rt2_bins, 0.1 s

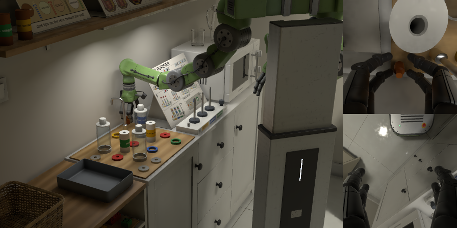R 366 -129 971, 0 0 -100, 0 100 0, 126, tips 18 -74 147, 18 74 147, -18 74 147, -18 -74 147. L 531 528 843, 0 0 -100, -75 66 0, 27, tips 19 21 147, 18 -22 147, -18 -21 147, -18 22 147. Base. Camera -1629 916 1749, 89 -25 -38, -27 -96 -1

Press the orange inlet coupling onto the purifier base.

0 128 128 128 128 128 128 0 128 128 128 128 128 128 128 128 128 128 128 128 128 128 127 128 128 128 218 128 126 128 128 130 128 128 130 128 128 126 128 128 128 128
